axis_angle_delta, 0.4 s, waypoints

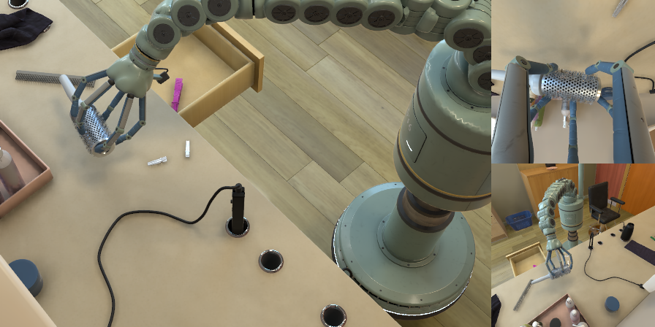R 854 20 1016, 60 29 -74, 24 82 52, 80, tips 0 -58 191, 47 -15 191, 31 43 191, -15 21 191, -52 -17 191. Camera 639 847 2222, -7 -51 -86, -100 10 2

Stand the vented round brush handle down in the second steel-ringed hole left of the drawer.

position: -1.1 6.9 12.9; rotation: 0.70 -0.33 -0.63 23.9; gripper: 6.5; thumb: 0.0 1.6 -0.1; index: -2.4 1.0 -0.4; middle: -1.5 -2.0 -0.4; ring: 1.6 -1.8 -0.8; little: 2.1 0.8 -0.3
